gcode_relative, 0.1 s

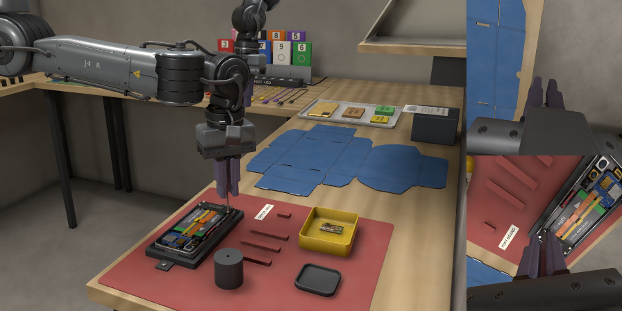R 413 -124 71, 0 0 -100, -69 -73 0, 12. L 269 248 126, 0 -17 -99, -100 -1 0, 10. Base. Camera 754 -761 426, -42 83 -37, 89 45 -2

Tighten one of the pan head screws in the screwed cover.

T1 G91 G1 X-0.5 Y0.0 Z0.0 A-0.1 B-0.2 C-12.0 S0.0
T2 G91 G1 X0.0 Y0.0 Z0.0 A0.0 B0.0 C0.0 S9.9
